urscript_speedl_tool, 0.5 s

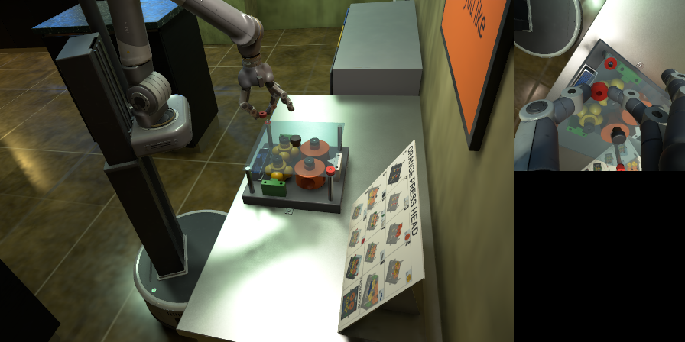R -71 648 1113, 4 100 1, 95 -4 31, 21, tips 0 -23 176, 30 94 176, 0 21 177, -30 94 177. Base. Camera 863, -9 63 77, 99 14 0

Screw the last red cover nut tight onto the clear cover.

speedl(in_tool([0.051, 0.037, 0.047, -0.01, 0.02, -0.34]), a=5)
rq_move(244)
set_thumb([0.000, 0.000, 0.000])
set_index([0.000, 0.000, 0.000])
set_middle([0.000, 0.000, 0.000])
set_ring([0.000, 0.000, 0.000])
set_base([0.000, 0.000, 0.000])
